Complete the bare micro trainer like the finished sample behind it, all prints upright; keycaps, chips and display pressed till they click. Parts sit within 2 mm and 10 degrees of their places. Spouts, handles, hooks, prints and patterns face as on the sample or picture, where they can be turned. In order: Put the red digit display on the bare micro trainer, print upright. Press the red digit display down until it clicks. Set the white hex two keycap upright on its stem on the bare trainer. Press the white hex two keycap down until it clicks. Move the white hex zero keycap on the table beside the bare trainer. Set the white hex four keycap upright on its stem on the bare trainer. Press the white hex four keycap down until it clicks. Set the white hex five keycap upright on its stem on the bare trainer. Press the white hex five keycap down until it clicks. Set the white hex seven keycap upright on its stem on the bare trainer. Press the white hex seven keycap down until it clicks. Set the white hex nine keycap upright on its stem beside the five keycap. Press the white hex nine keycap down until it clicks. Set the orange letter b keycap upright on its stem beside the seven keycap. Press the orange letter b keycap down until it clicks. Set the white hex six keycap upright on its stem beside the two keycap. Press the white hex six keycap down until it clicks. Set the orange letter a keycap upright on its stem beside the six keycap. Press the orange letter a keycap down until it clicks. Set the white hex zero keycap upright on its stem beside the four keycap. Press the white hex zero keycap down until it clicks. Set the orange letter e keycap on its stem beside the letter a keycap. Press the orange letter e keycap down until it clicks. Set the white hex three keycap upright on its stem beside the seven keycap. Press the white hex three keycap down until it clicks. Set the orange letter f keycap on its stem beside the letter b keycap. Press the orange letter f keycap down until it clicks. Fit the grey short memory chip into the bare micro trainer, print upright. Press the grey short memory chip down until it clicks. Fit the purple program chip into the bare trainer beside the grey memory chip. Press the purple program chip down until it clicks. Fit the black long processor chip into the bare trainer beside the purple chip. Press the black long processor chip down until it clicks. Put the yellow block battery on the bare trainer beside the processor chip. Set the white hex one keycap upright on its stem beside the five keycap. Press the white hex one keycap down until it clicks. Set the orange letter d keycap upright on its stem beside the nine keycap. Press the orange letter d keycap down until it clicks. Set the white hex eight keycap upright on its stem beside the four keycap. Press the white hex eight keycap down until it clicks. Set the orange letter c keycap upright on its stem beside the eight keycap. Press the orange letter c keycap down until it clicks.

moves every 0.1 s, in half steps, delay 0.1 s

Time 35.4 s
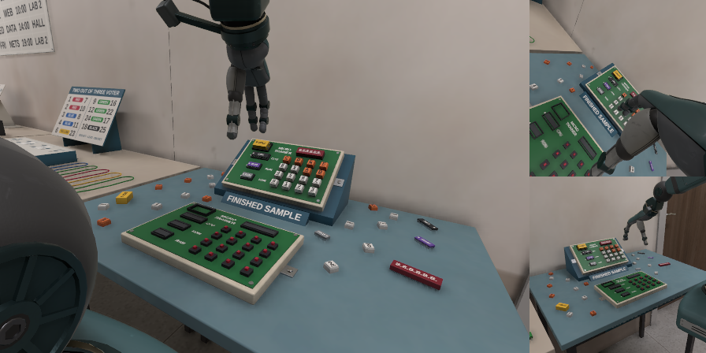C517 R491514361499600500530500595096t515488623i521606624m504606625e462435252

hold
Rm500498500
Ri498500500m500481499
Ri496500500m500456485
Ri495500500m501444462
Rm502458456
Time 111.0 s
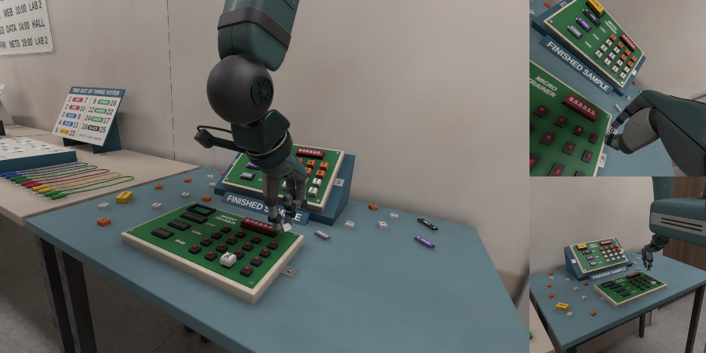C517 R505552349504600497565500576006t515531625i516560626m507544573e502413339

R364502479503474504500
R376502481503474504500
R396504486503476504500
R433516492501484503500
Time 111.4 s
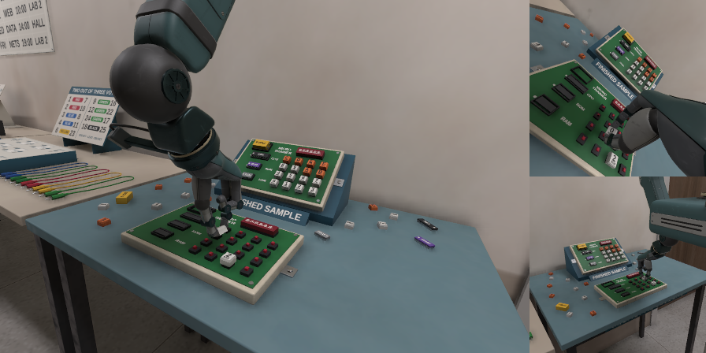C517 R479552345502600499551500586006t515531625i516560626m507544573e490420351

R466524497501492503500
R488520501
hold
hold
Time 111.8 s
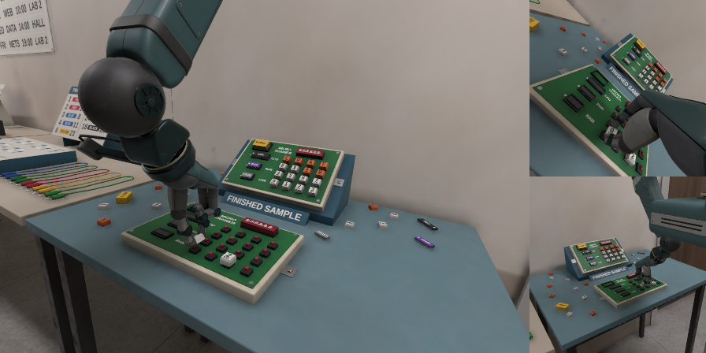C517 R473556344501600500546500589006t515531625i516560626m507544573e484427357

hold
hold
R505486498500502500500
R517472493500506500500
R544470481500520500500
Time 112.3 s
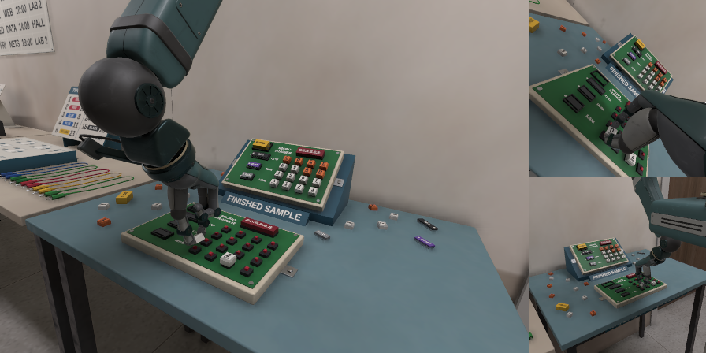C517 R473555344500600500547500589006t515531625i516560626m507544573e484426357

R576478470500532500500
R608488459500544500500
R628496450500550500500
R638506444500550500500
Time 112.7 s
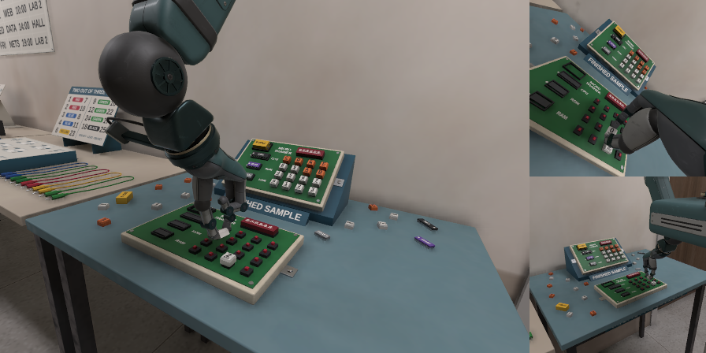C517 R486550339500600500563500577006t515531625i516560626m507544573e497419346

R633516444498546499500
R609540452498536499500
R578560466500524500500
R544562481498512499500
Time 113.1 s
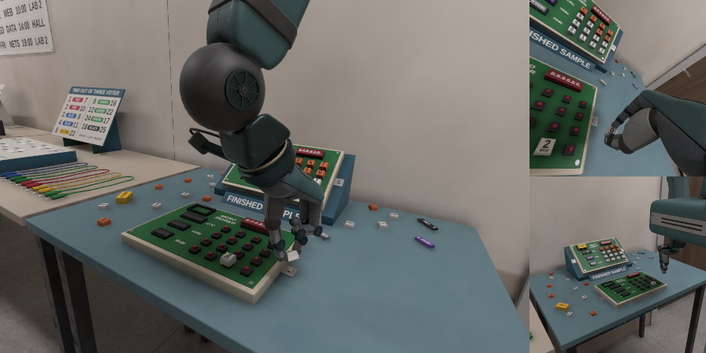C517 R512554329500600500584500554006t515531625i516560626m507544573e514418326

R520546490
R507524495501502498500
hold
R501500498
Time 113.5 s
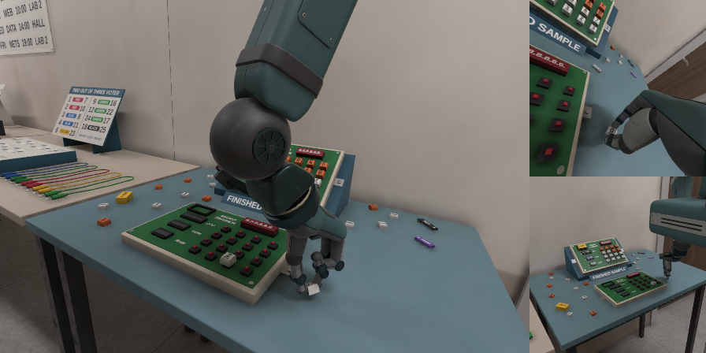C517 R518564327500600500587500549006t515531625i516560626m507544573e518427323

hold
hold
R500504500
R500510500
R500512500
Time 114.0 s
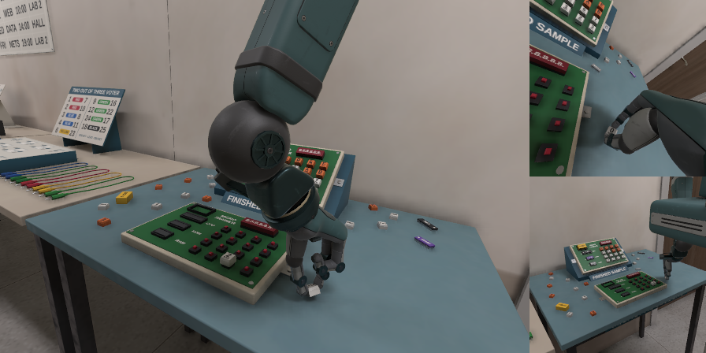C517 R518564327500600500588500548006t515531625i516560626m507544573e518427323

R500508500
hold
hold
R500502500t500501500i500499500
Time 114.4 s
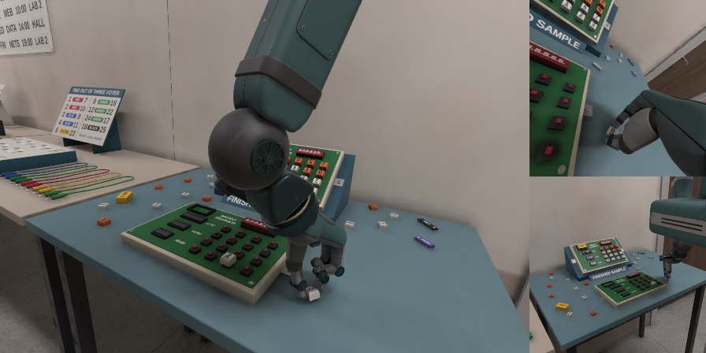C517 R518565327500600500588500548006t515531624i516560626m507544573e519429323

Rt500501500i500499500
Rt500498500i500502500
Rt501496500i500504500
Rt501492500i500510500
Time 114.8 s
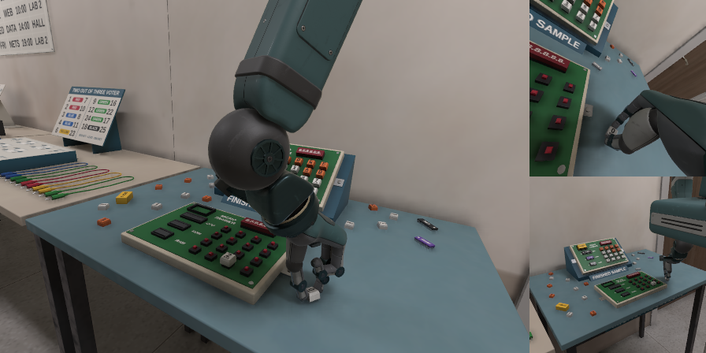C517 R518565327500600500588500548006t515531625i516560626m507544573e519429323

Rt500493500i499510500m500500501
Rt500496500i500506500
Rt500499500
hold
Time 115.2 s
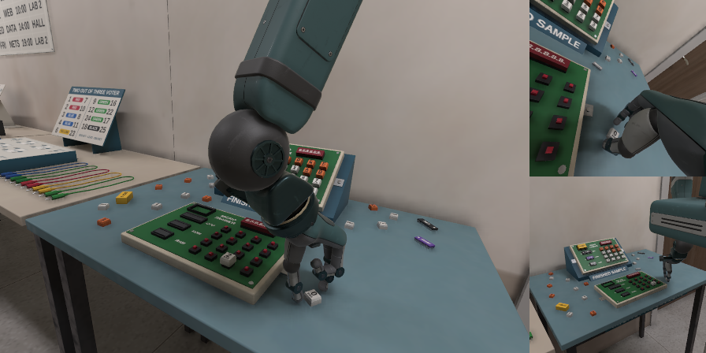C517 R518566327500600500588500548019t515523625i516570626m507544574e519429323

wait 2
R500498500
R500486500
R500462500
R500452500
R498468499
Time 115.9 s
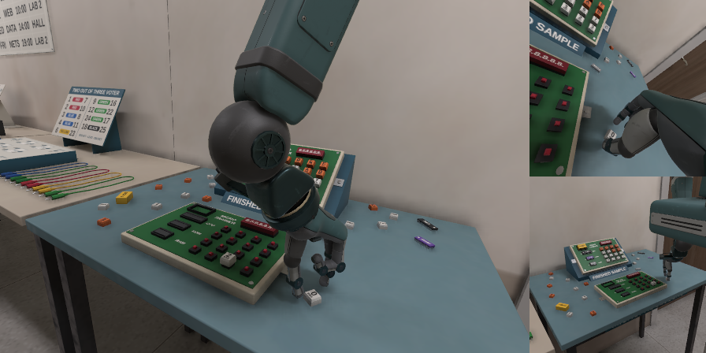C517 R518562327500600500588500548019t515523625i516570626m507544574e518426323

hold
hold
R502502501t500502500i499498500
R500504500t500503500
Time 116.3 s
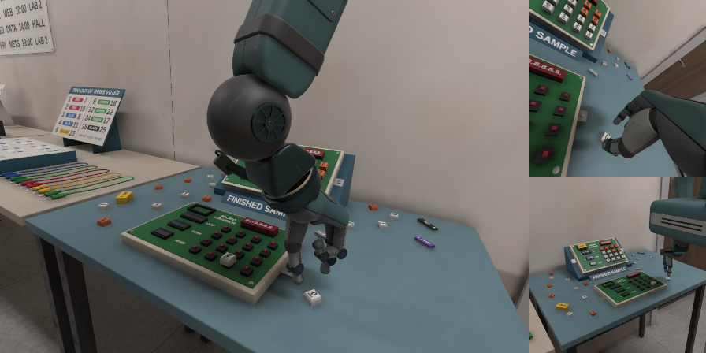C517 R517558327500600500588500548019t515523625i516570626m507544574e517422322

R500504500
hold
hold
hold
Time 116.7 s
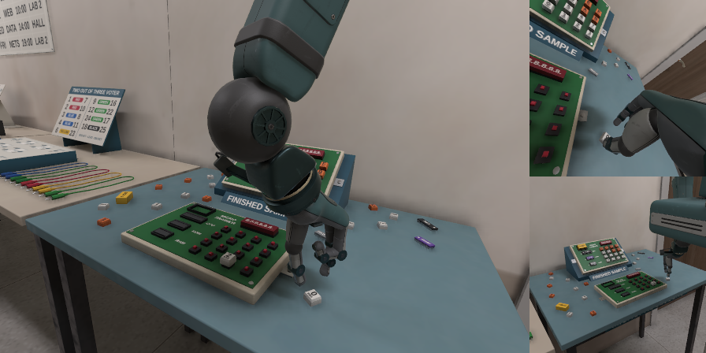C517 R518559327500600500588500548015t515526625i515569626m507544574e518422322

hold
R496488503500498500500
R488476512500494500500
R466476530502490501500
R441486549505484503500
R418494569507476503500
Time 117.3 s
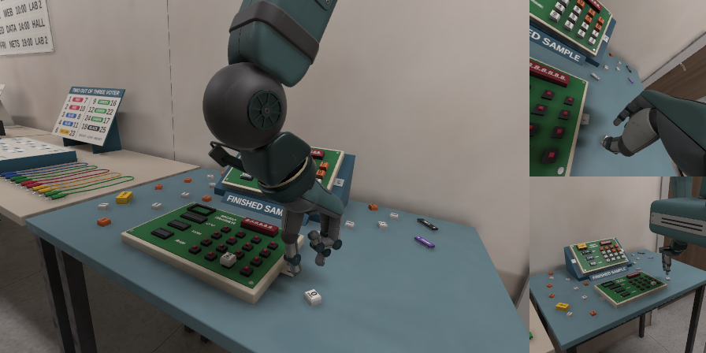C517 R515556329500600500586500552015t515526625i515569626m507544574e515419325

R405498583508470506500
R396500588508468506500
R392502590509468509500
R392502592509468509500
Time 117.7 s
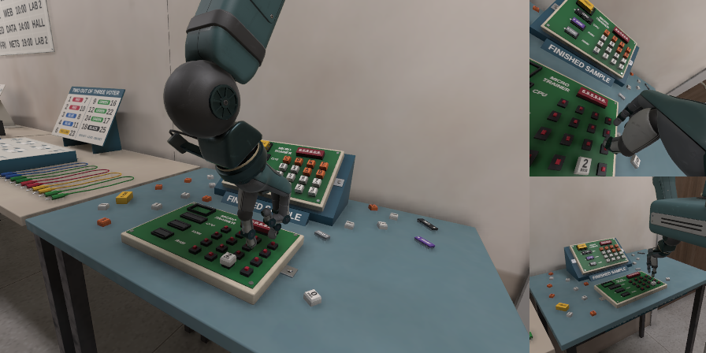C517 R497555345497600505574499567015t515526625i515569626m507544574e501420342

R392502592509468509500
R392500592506470510500
R391500594506472510500
R391500594506474510500
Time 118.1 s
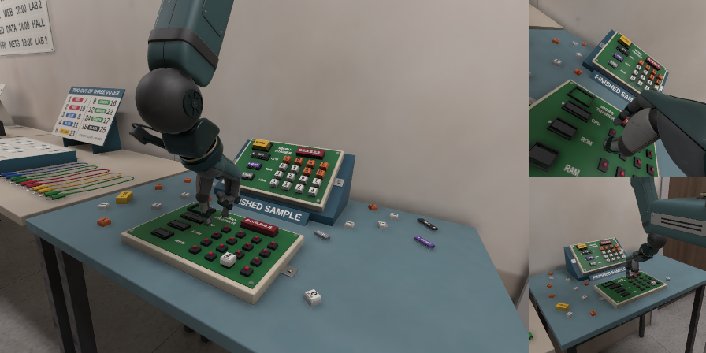C517 R478555360490599509560499580015t515526625i515568626m507544574e479420357

R392500592506476512500
R393500593506478512500
R395500589504482511500
R407504578504486511500
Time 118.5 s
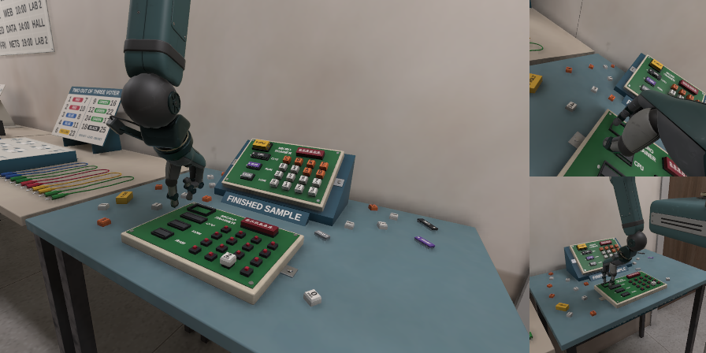C517 R454555381481598510543500590015t515526625i515568626m507544574e458418364

R423508563503490508500
R452520539502494505500
R476526517501496503500
R493520505
